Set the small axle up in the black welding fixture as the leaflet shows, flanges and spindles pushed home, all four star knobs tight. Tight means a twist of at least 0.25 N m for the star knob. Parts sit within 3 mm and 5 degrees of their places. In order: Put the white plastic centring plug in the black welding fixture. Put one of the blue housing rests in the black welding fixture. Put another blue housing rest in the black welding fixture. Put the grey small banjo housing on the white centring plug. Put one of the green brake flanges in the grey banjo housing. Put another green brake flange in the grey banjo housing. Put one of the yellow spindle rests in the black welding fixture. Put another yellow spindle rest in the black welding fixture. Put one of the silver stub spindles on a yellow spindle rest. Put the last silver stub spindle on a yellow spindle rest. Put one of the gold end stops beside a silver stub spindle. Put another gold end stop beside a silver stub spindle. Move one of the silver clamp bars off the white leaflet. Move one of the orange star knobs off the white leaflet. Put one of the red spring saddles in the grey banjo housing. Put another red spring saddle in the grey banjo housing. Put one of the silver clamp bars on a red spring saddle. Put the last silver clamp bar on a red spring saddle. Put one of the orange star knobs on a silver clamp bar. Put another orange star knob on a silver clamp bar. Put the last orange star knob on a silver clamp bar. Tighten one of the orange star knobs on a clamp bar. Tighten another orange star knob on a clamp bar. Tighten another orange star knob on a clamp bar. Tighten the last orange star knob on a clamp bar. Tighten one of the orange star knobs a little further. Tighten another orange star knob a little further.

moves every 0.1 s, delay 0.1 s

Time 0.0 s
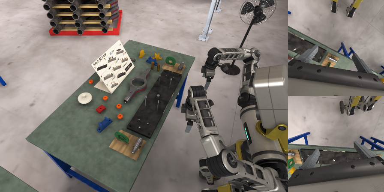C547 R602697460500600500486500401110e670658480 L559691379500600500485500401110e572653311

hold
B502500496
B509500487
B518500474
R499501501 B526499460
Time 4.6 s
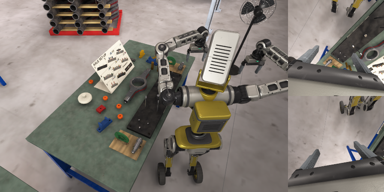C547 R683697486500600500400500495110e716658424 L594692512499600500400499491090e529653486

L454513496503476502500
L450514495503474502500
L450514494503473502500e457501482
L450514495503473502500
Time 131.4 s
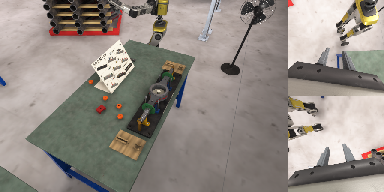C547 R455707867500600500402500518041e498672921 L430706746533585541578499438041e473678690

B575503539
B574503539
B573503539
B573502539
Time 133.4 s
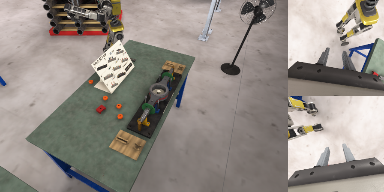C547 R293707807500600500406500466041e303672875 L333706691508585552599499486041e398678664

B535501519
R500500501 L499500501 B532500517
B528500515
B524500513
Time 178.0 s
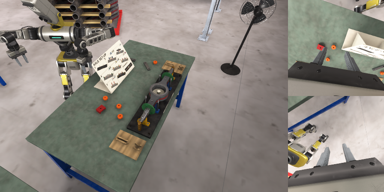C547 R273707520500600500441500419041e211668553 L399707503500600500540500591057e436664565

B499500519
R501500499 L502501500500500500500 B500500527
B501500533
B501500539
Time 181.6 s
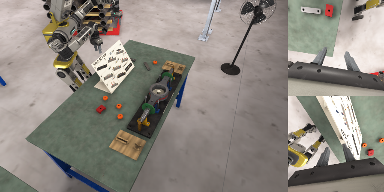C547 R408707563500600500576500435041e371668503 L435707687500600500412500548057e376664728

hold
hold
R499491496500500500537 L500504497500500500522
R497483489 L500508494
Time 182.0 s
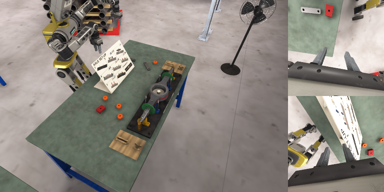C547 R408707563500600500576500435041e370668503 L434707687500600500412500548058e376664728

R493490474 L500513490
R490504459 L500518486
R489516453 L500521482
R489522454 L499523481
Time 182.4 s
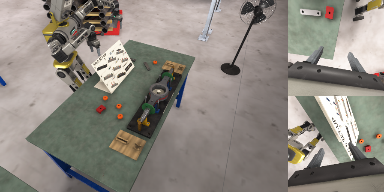C547 R405705549500600501576500435078e362670497 L434714682500600500412500548079e378665727

R490525455 L500525481
R490525455 L500525481500499500500
R493525455 L500525481
R496526455499499500500 L500525481
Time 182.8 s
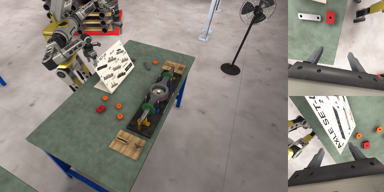C547 R400716529500600501576500435078e346680488 L434725673500600500412500547079e382668724

R499526455 L500525481e511502490
R502525455 L499524481
R505525455500500500500 L499524481
R509526455 L500525481
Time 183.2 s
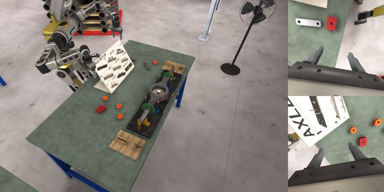C547 R400727509500600500576500435078e334685486 L434736665500600500412500547079e388669720

R512526456 L501525481
R515525457 L500524481499499500500
R518524458 L500524480
R519525459 L500525481
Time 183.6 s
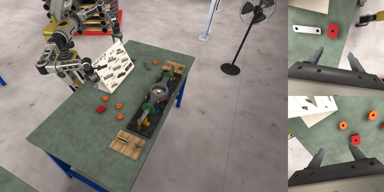C547 R406739489500600501576501436078e333687486 L434747656500600500411500546079e393673714

R520526459e523499503 L500525481e506506493
R520527460499499500500 L500524481e512508482
R519530465 L500522482
R516535471 L500519485
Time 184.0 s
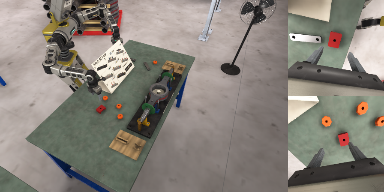C547 R414750471499600500577501436078e343687487 L434758648500600500411500546079e399677707

R511532481 L500514489
R506525492 L500510493
R503514498 L499505496
R502504500500500499500
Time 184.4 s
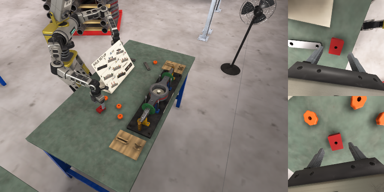C547 R418763464499600500577501436078e353691490 L434764643500600500411500546079e402681702

hold
hold
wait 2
R500506501500499500500 L501506501
R500513501 L501513502501500500500
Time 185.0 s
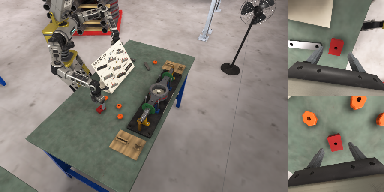C547 R418764464500600500577500436078e353692490 L434764643500600499411500546079e402681702

R500518501500499500500 L501518501
R500519501500499500500 L501519501
R499516501 L500516501
R500511500 L500512500
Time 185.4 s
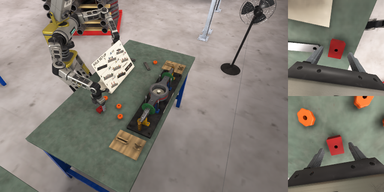C547 R418771465500600500578500438078e354694491 L435770644500600500411500546079e403684701

L500506500
R500501500
R500500500
R500500500500500500460 L500500500500500500460
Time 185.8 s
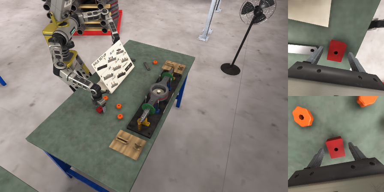C547 R418773465500600500578500438078e355695492 L434774644500600500411500546079e403686700

R500500500500500500460 L500500500500500500460
R500500500500500500460 L500500500500500500460
R500500500500500500490 L500500500500500500460
R500500500500500500490 L500500500500500500490
R500500500500500500490 L500500500500500500490
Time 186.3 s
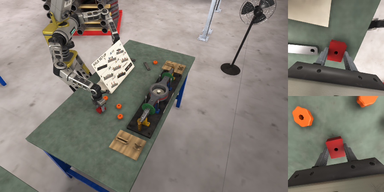C547 R418774465500600500578500438048e355695492 L434774644500600500411500546048e403686700

L500500500500500500490
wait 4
R500490500 L500497500
R499478502500498500500 L500493500
R493466512500493500500 L500487500
R486460524500487500500 L500484500
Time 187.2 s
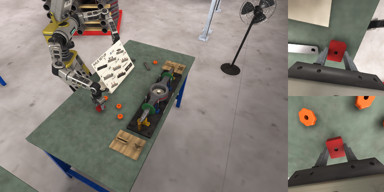C547 R418767466500600500580500440048e354694491 L435772644500600501411500546048e403686700

R482460531500484500500 L499479499
R480463535501484500500 L499476499
R479465537501484500500 L498475499
R479465537500483500500 L498474499e497484502
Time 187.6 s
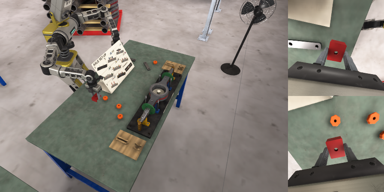C547 R409751479500600500592500460048e339688486 L434763644500600500411500546048e402682702

R479465537500483500500 L498473499
R479465537501484501500 L497474499
R479465537501484501500 L497474499
R479465537501483501500 L497474499
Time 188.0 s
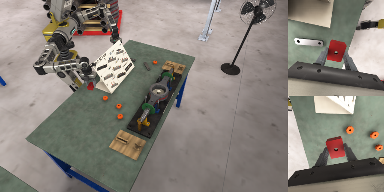C547 R400736495500600500599500484048e329687485 L433752643500600500411500546048e400675703

R478465537501483501500 L497474498
R478465537500483500500 L497474499
R479465537500483500500 L498474499
R479465538501484501500 L498475499
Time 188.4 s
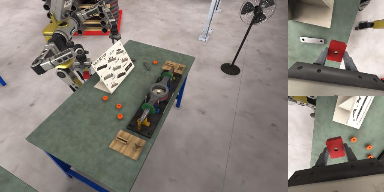C547 R390721511501600499600499510048e326687485 L432740643500600500411500546048e399670704

R480465537501484501500 L498479499
R480467535500484501500 L498482499
R483473529500487501500 L498487499
R488480522501490500500e509489502 L499490500
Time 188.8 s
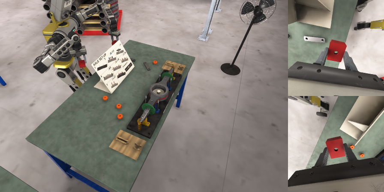C547 R382706526500600499595500532048e331684486 L431732642500600500411500546048e397667705

R494489512e503489502
Re501495501 L500498500
R500499501500499501500 Le499497500
hold
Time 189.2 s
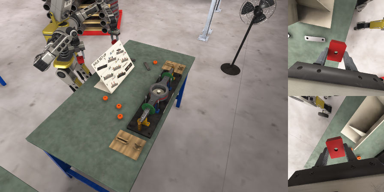C547 R379703531500600500592500538048e333680486 L431730642500600500411500546048e397666705

R500499500500500500500
hold
B498500507
B494500519
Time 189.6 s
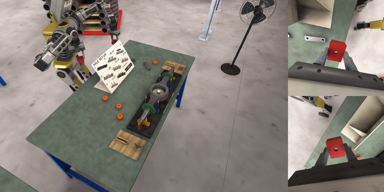C547 R380703531500600500592500539048e333680486 L431730642500600500411500546048e397665705

R499498501 B490500532
B486499543
R500499501 L499498501 B483499554
B480499563
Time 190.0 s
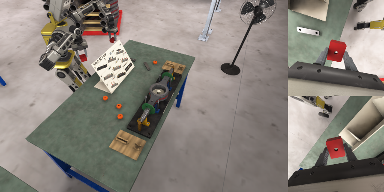C547 R384703538500600500587500549048e340680488 L422730654500600500407500536048e385665712

R500499501 L499499501 B478499569
B477499572
B477498574
B477498573
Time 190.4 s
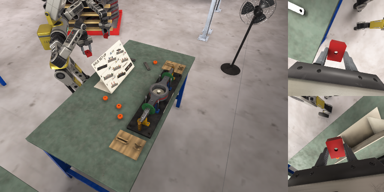C547 R389703554500600500575500566048e357680495 L402730676500600500401500516048e354665723

B478498570
B480499564
B482499556
B485500546
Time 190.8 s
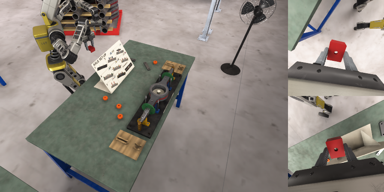C547 R391703570500600500560500580048e373680506 L378730692500600500400500495048e320665728

R500499499 B489500535
L501499500 B493500523
R500499499 B498500510
L501499499 B504500505
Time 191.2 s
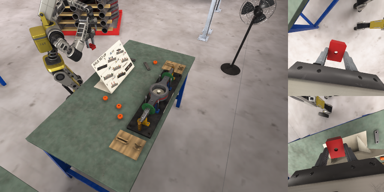C547 R390702577500600500552500586048e379680513 L366730697500600500401500485048e302665728

L501499499 B511500511
B520500522
B529501532
B537501540
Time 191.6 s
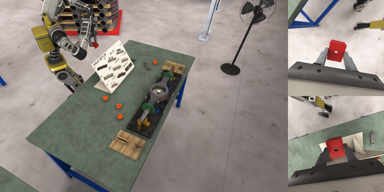C547 R397702585500600500547500588048e387680519 L368730704500600501402500481048e302665730

L500500501 B544502548
B550502555
R500499502 B556503561
L499499501 B560504566
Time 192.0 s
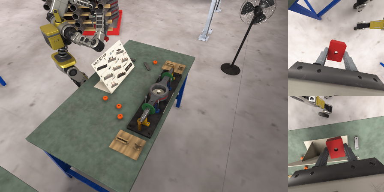C547 R416702614500600500533500594048e414680545 L369730726500600500406500466048e300665742

B564504570
L499499501 B567505573
B568505574
R500499501 B568505575
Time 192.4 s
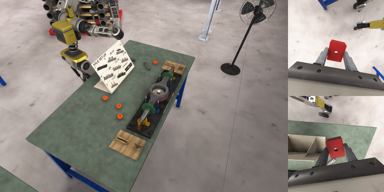C547 R435703659500600500512500599048e447680590 L364730759500600500416500446048e293665758

B568505574
B566504572
B563504569
B559504565
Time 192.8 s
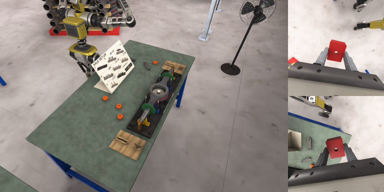C547 R444703709500600500489500599048e471680645 L352730790500600500430500428048e283665774

B554503559
B548502553
R500499498 B542502546
B534501538
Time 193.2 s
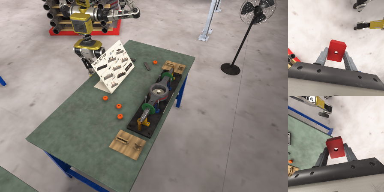C547 R442703749500600500472500596048e481680693 L338730812500600500444500417048e272665784

L500499499 B526501529
B518500520
L501498499 B510500510
R501499498 B504500501
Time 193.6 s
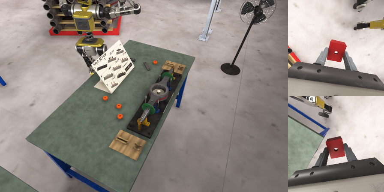C547 R439703766500600500464500593048e483680717 L330730821500600500451500413048e266665788

B504500494
B508500489
B515500483
B520499477
